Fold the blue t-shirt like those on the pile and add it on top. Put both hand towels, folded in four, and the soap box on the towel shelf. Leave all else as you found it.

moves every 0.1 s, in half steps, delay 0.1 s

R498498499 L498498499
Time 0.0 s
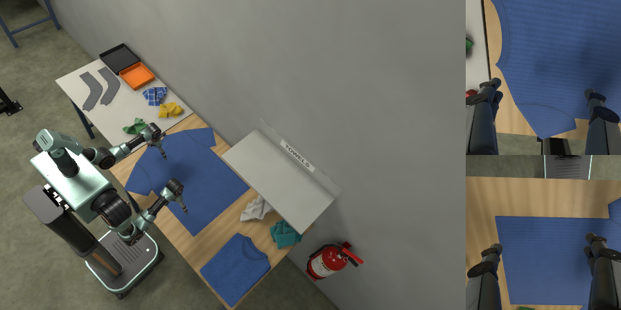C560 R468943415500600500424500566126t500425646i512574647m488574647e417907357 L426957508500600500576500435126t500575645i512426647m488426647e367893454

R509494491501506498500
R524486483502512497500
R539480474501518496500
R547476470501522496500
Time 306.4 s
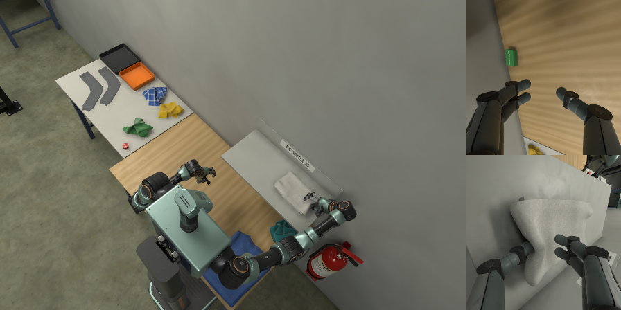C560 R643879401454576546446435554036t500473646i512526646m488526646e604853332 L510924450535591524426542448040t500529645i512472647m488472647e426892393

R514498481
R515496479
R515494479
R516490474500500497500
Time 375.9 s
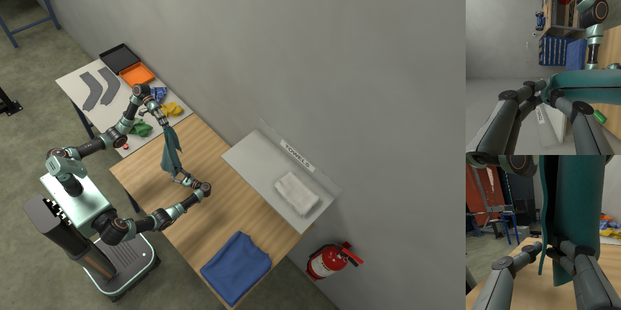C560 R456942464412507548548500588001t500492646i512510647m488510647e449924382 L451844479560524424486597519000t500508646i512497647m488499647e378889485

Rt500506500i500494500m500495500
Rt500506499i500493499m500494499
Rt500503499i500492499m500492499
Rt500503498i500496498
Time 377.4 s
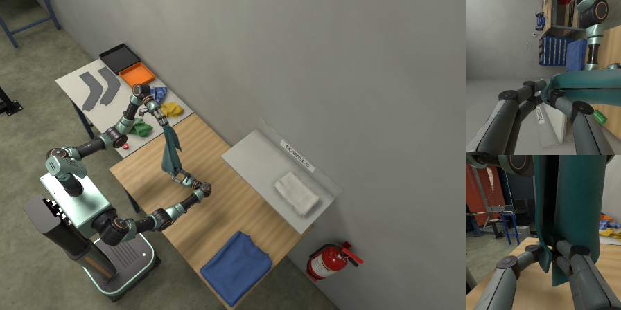C560 R456942464412507548548500588000t500495647i512506647m488506647e449924382 L451844479560524424486597519000t500508646i512497647m488499647e378889485

R511492485499506492500 L484502508498492506500
R514492481498506489500 L481504513497490508500
R513490482497506488500 L482504512498490506500
R513490482497506488500 L481506513498490506500
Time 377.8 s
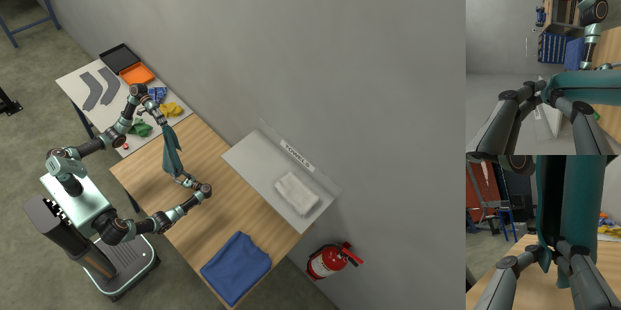C560 R459941461415513551551498586000t500495647i512506647m488506647e449926378 L448845482563525427481597516000t500508646i512497647m488499647e376890486

R514490481498506486500 L481508513497490508500
R514488481498506486500 L479508515497488508500
R515488479498508486500 L478510516497488508500
R515486479496508485500 L477510515497486508500
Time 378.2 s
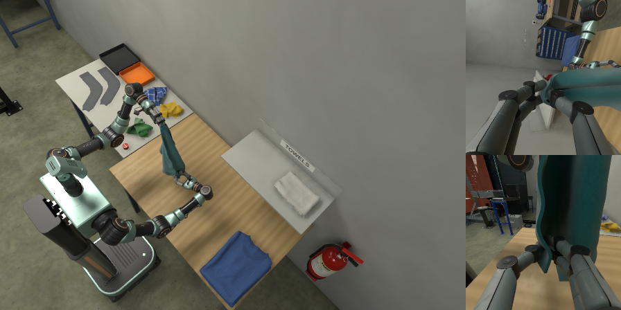C560 R462939458419523554555495584000t500495647i512506647m488506647e449928373 L445847485568527432474596512000t500508646i512497647m488499647e372893488

R515486479497508483500 L477512515497486508500
R518484478497508483500 L476514517496484509500
R518484478496508482500 L477518518495484511500
R519484477495510479500 L476520520495484511500
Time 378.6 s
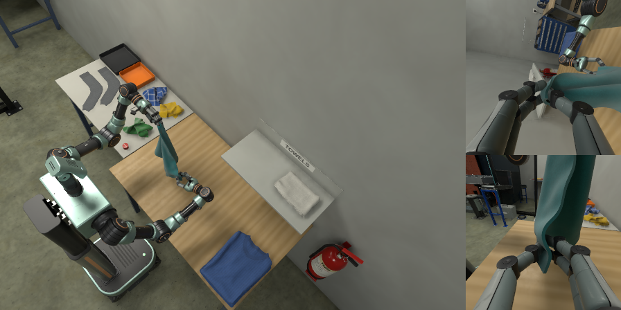C560 R466937454426534558559490580000t500495647i512506647m488506647e450930368 L440851489573530439467594506000t500508646i512497647m488499647e366897491

R519484477497510480500 L474522518497484510500
R520480475497510480500 L473524517497482510500
R520480475495510479500 L473528517495482511500
R519478477495510476500 L474530518493482513500
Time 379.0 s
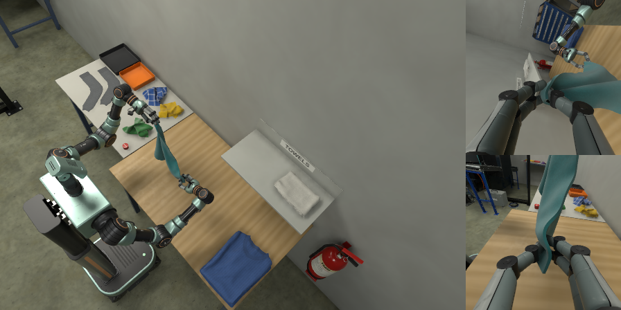C560 R471934449437546562563483576000t500495646i512506647m488506647e452930361 L435856494578534447460591499000t500508646i512497647m488499647e359901493

R519478477495512476500 L474534518495480514500
R519476477495512476500 L474538518495480514500
R519476477495512476500 L474540516496480512500
R518476481495512476500 L475540514496480512500
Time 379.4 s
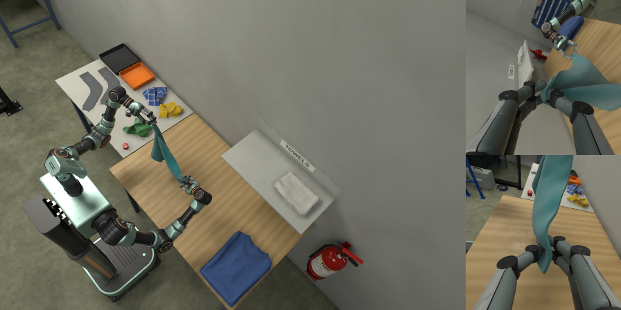C560 R476930445452558565565474571000t500495646i512506647m488506647e454930355 L430864498581539457452587488000t500508646i512497647m488499647e350906494

R516476482496512478500 L477542515495480514500
R514476483496510478500 L478544514495480514500
R514476483495510476500 L480544510496480512500
R513476485495512476500 L480546510496480512500
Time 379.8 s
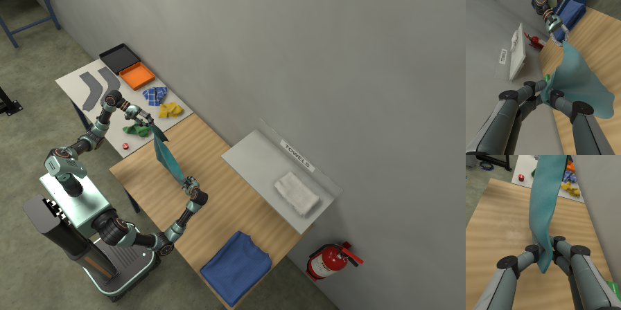C560 R481925441468567567566465567000t500496646i512506647m488506647e456929351 L426874501583546468447582478000t500508646i512497647m488500646e341911493

R512476487496512478500 L483546510495480511500
R509478487495510479500 L484548508495482511500
R508478489495510479500 L485546507496482512500
R509478491495510479500 L486544505496484512500
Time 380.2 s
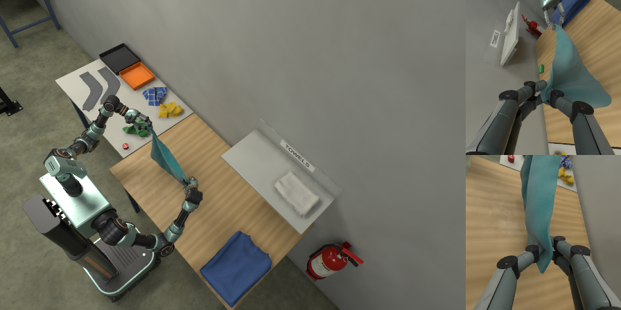C560 R484921439485573566565457563000t500496646i512506647m488506647e456929350 L422885504583552478444576467000t500508646i512498647m488500646e332916491

R506480492497510480500 L488542503495484511500
R505480494496508482500 L490544503496484509500
R502482494496508482500 L492542501497484510500
R502484497497508483500 L493538500496486509500
